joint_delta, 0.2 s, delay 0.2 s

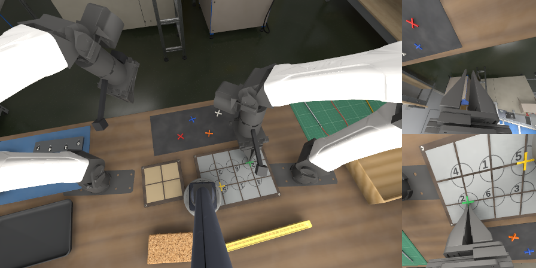R joints 57 -7 136 58 86 48, 108 -144 24, -13 -6 -99, -16 99 -4, 2. L joints 25 -21 124 54 91 4, 271 203 113, 36 -15 -92, 35 94 -1, 13. Camera -78 7 571, 45 -2 -89, -4 -100 0

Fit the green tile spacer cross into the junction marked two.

R500500500504503499515 L500500500500500500499
